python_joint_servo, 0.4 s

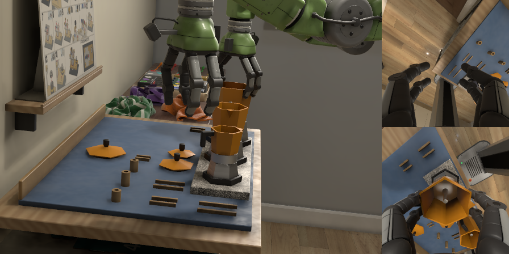R joints -9 -46 78 81 118 150 -22, 373 -148 1005, 0 0 -100, -86 50 0, 80, tips 18 -48 147, 18 48 147, -18 48 147, -18 -48 147. L joints 30 -19 93 41 114 155 -151, 438 400 1085, 0 0 -100, 57 -82 0, 61, tips 18 38 146, 18 -38 147, -18 -38 147, -18 38 147. Torso joints 823. Base. Camera 343 1446 1329, 8 -96 -26, -99 -10 8
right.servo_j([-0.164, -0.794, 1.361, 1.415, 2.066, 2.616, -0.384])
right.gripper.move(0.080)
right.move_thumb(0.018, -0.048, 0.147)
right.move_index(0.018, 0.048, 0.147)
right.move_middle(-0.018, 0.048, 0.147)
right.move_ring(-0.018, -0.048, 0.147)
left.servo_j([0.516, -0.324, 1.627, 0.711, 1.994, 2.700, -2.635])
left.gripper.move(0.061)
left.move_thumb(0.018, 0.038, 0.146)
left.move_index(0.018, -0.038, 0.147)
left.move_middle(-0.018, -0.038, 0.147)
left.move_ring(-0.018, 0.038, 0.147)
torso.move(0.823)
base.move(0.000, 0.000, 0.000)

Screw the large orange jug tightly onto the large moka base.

right.servo_j([-0.166, -0.787, 1.352, 1.422, 2.054, 2.629, 0.521])
right.gripper.move(0.066)
right.move_thumb(0.018, -0.018, 0.142)
right.move_index(0.018, 0.004, 0.137)
right.move_middle(-0.018, 0.002, 0.136)
right.move_ring(-0.018, -0.004, 0.137)
left.servo_j([0.517, -0.325, 1.629, 0.710, 1.993, 2.701, -2.636])
left.move_index(0.018, -0.039, 0.147)
left.move_middle(-0.018, -0.039, 0.146)
